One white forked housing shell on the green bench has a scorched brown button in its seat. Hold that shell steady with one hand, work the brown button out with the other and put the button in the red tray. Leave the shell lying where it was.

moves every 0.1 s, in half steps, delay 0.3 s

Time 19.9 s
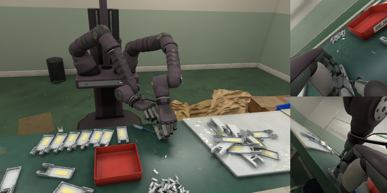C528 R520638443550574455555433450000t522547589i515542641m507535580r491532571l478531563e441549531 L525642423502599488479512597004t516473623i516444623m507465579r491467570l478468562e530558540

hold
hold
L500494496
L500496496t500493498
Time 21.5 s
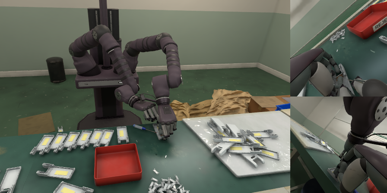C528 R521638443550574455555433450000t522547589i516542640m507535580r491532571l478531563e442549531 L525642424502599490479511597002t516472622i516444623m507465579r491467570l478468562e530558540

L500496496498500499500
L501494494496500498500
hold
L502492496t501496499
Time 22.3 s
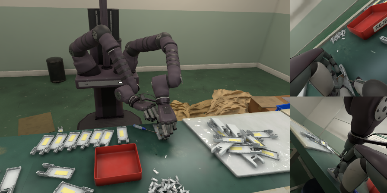C528 R520638443549574455555433450000t522547589i516543641m507535580r491532571l478531563e441549531 L525642424503599488479512597004t517473622i516444623m507465579r491467570l478468562e530557540

L500492496
hold
L500492496
Ri505476487 Lt500494498
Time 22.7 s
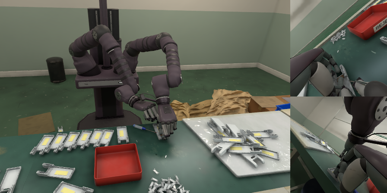C528 R520638443549574455555433450000t522547589i516543641m507535580r491532571l478531563e441549531 L525641423503599489479512597004t517474623i516444623m507465579r491467570l478468562e530557540

hold
hold
hold
Lt499494498
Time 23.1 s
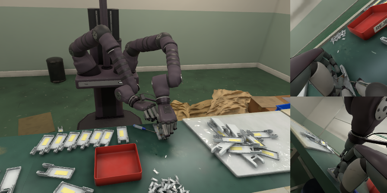C528 R520638443549574455555433450000t522547589i515543641m507535580r491532571l478531563e441549531 L525641423503599489479512597005t517474623i516444623m507465579r491467570l478468562e530557540

hold
hold
L501498498
L501500498t500493498
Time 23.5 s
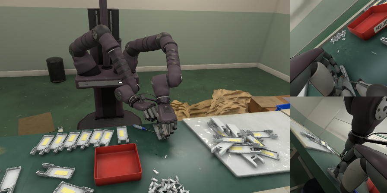C528 R520638443549574455555433450000t522547589i515543641m507535580r491532571l478531563e441549531 L525641423503599488479512597005t516475623i516444623m507465579r491467570l478468562e530557540

L501502498
L501502498
L501502498
Ri506476486 L500502500502500501500
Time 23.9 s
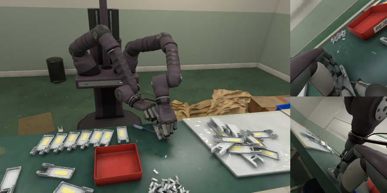C528 R520638443549574455555433450000t522547589i515543641m507535580r491532571l478531563e441549531 L525641423503599488479512597004t516474623i516444623m507465579r491467570l478468562e530557540

L500502500
L500500500
L500500500t500496499
L500500500500500500500t501496499
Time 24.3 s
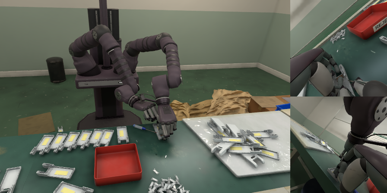C528 R520638443550574455555433450000t522547589i515543641m507535580r491532571l478531563e441549531 L525642424502599489479511597003t516473622i516444623m507465579r491467570l478468562e530558539

hold
Lt501497499
hold
L501500498500500500500t500500499i500505500
L500500500502500501500t500501500i501505500
Li501505500
L499498502502500501500i501506499
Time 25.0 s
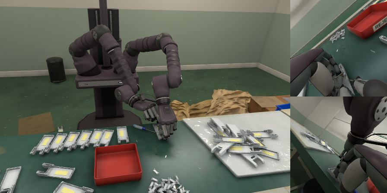C528 R520638443550574455555433450000t522547589i515542641m507535580r491532571l478531563e441549531 L525642424502599490479511597002t516472622i516444623m507466579r491467570l478468562e531558540

hold
Lt500499500i500501499
Lt500496499i500502498m500499499r500500499l500500499
Ri505477486 Lt500495499i500503498m500500497r500500496l500500497
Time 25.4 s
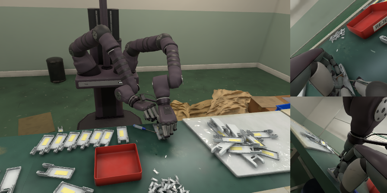C528 R520638443550574455555433450000t522547589i515542641m507535580r491532571l478531563e441549531 L525642424502600491479509597000t516472621i518451623m507466579r491467570l478468562e531559539

L498498499t501495498i501504498m500500496
L498496499t501495498i501505498m500500496r500500496l500500497
L498494499t500494497i501506497m500500496r500499496l500499497
L498492499m500500496l500499497
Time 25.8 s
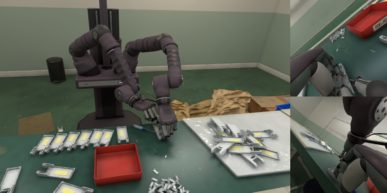C528 R520638443549574455555433450000t522547589i516542641m507535580r491532571l478531563e441549531 L525642424501600491479509597000t516471622i517451622m507465577r491467567l478468560e531559540

L498490499m500500496r500499497l500499497
Lm500500496r500499497l500499497
Lm500500496r500499497
Lm500499497r500499497l499499498
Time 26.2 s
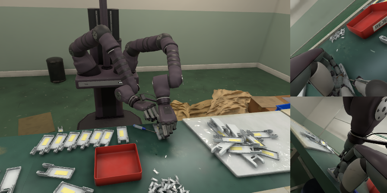C528 R521638443550574455554433450000t522547589i516542640m507535580r491532571l478531563e441549531 L525642424501600491479509597000t516471622i517451623m507465572r491466563l478467557e531558540

Lm500499498r500499497l499499498
Lm500498498r500498498
L497498501l500498499
hold
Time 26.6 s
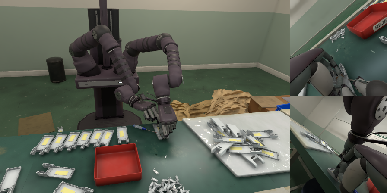C528 R521638443549574455554433450000t522547589i516542640m507535580r491532571l478531563e441549531 L525642424501600491479509597000t517471622i517451623m507464567r491465559l478466554e531558540

hold
hold
hold
Ri505477487 L499496497
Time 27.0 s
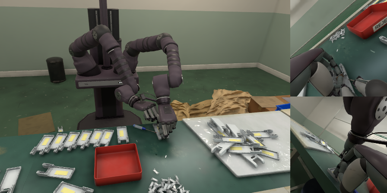C528 R521638443549574455555433450000t522547589i516542640m507535580r491532571l478531563e441549531 L525642424501600491479509597000t516470622i517451623m507463566r491463558l477464552e531558540

L499494497503500499500
hold
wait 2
L499498497498500499500
L499502497
